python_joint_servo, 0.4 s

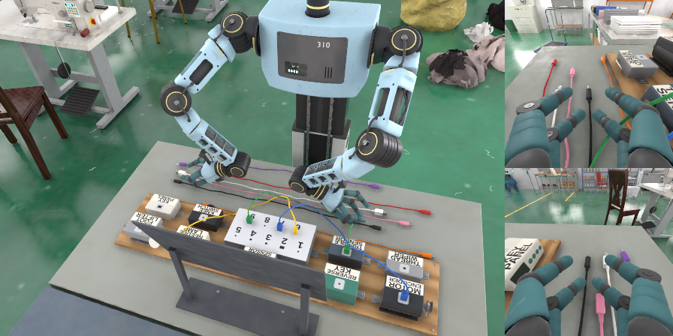R joints 58 37 -135 98 -139 106 94, 257 -404 55, 5 -91 -42, -100 -6 0, 43, tips 18 -29 130, 19 30 131, -19 12 131, -19 -12 131. L joints 55 3 -132 79 -117 113 99, 267 212 53, 6 91 -42, 100 -7 0, 44, tips 19 30 131, 19 -30 131, -19 -12 131, -19 13 131. Torso joints 863. Base. Camera 1119 225 1085, -65 -29 -70, -33 94 -7
right.servo_j([1.012, 0.647, -2.350, 1.710, -2.432, 1.851, 1.636])
right.gripper.move(0.043)
right.move_thumb(0.018, -0.029, 0.130)
right.move_index(0.019, 0.030, 0.131)
right.move_middle(-0.019, 0.012, 0.131)
right.move_ring(-0.019, -0.012, 0.131)
left.servo_j([0.965, 0.045, -2.299, 1.383, -2.033, 1.971, 1.726])
left.gripper.move(0.044)
left.move_thumb(0.019, 0.030, 0.131)
left.move_index(0.019, -0.030, 0.131)
left.move_middle(-0.019, -0.012, 0.131)
left.move_ring(-0.019, 0.013, 0.131)
torso.move(0.863)
base.move(0.000, 0.000, 0.000)

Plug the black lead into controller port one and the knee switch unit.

right.servo_j([1.009, 0.698, -2.341, 1.604, -2.416, 1.749, 1.581])
right.move_thumb(0.019, -0.030, 0.131)
right.move_ring(-0.019, -0.012, 0.130)
left.servo_j([0.974, 0.134, -2.311, 1.385, -2.041, 1.908, 1.719])
left.move_index(0.019, -0.030, 0.132)
left.move_middle(-0.019, -0.012, 0.130)
